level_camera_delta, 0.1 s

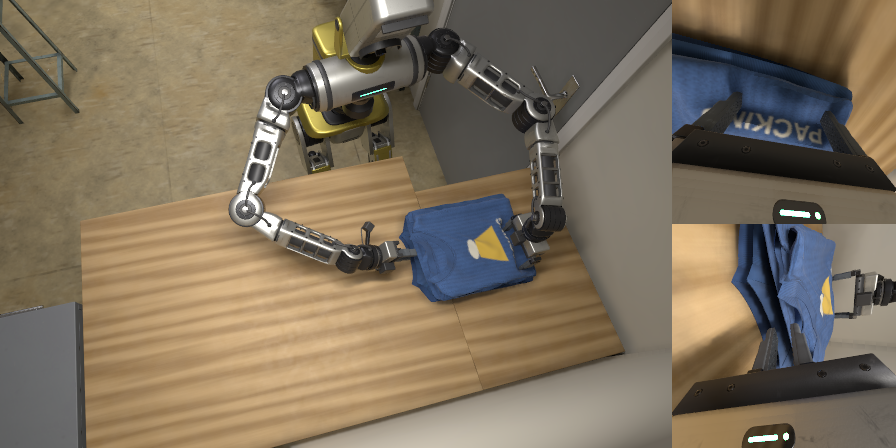R 241 1169 381, 86 47 21, 46 -88 11, 19. L 551 1168 406, 1 100 -1, 25 -1 -97, 110. Base. Camera 1223, 2 93 38, 100 -3 0

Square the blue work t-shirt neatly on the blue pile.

R504503501500500499501 L498505501501501501501 B500500500
